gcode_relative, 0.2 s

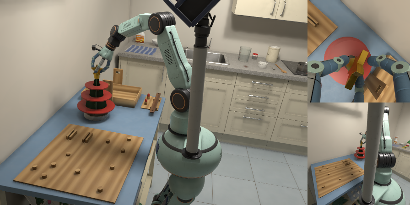R 541 -259 303, 45 14 -88, 24 -97 -3, 38, tips 0 -28 147, 22 14 146, -22 14 146. Base. Camera -31 1292 869, 12 -90 -42, -98 -18 10

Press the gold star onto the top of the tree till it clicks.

G91 G1 X-2.0 Y-0.9 Z4.7 A0.0 B0.0 C0.0 S46.0
M100 (thumb) 0.0 -3.4 -0.2
M100 (index) 3.3 1.5 -0.4
M100 (middle) -3.3 1.6 -0.4
